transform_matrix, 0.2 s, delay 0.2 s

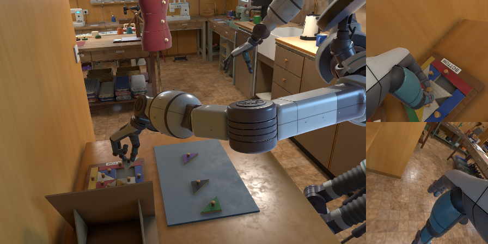R 560 -546 225, 0 0 -100, 100 0 0, 119, tips 21 -14 152, 30 130 154, 6 130 155. L 918 286 102, -2 0 -100, -99 -14 2, 3, tips 21 -40 153, 24 -72 155, 9 -55 88. Base. Camera 433 1197 738, 24 -87 -44, -97 -25 -4
right matrix: 0.000 1.000 0.001 0.560 1.000 0.000 -0.002 -0.546 -0.002 0.001 -1.000 0.225; gripper: 0.119; thumb: 0.021 -0.014 0.152; index: 0.030 0.130 0.154; middle: 0.006 0.130 0.155
left matrix: 0.141 -0.990 -0.022 0.918 -0.990 -0.141 0.003 0.286 -0.006 0.021 -1.000 0.102; gripper: 0.003; thumb: 0.021 -0.040 0.153; index: 0.024 -0.072 0.155; middle: 0.009 -0.055 0.088
base: 0.000 0.000 0.000

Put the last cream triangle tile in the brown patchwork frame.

right matrix: 0.000 1.000 0.001 0.560 1.000 0.000 0.000 -0.546 0.000 0.001 -1.000 0.224
left matrix: -0.072 -0.997 -0.012 0.959 -0.997 0.072 -0.006 0.271 0.007 0.011 -1.000 0.067; gripper: 0.000; thumb: 0.022 -0.042 0.153; index: 0.024 -0.070 0.154
